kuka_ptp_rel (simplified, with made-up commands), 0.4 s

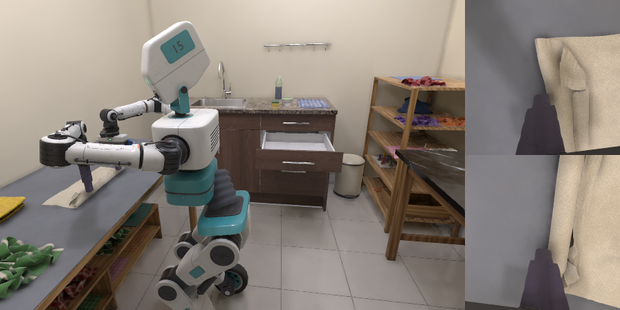R joints 104 32 -97 99 -78 88 -22, 453 -121 825, 0 0 -100, 100 -3 0, 0. L joints 104 30 -98 98 102 -88 155, 457 109 825, 0 0 -100, 100 -4 0, 0. Torso joints 201. Base. Camera -286 1062 1351, 13 -93 -35, -99 -13 -2

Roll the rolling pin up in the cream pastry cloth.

R: PTP_REL {A1 -0.83, A2 -0.01, A3 -0.41, A4 -0.09, A5 -0.82, A6 -0.71, A7 -0.13}
L: PTP_REL {A1 -0.85, A2 -0.12, A3 -0.34, A4 -0.22, A5 -0.80, A6 0.64, A7 -0.13}
L: GRIP(0.3)
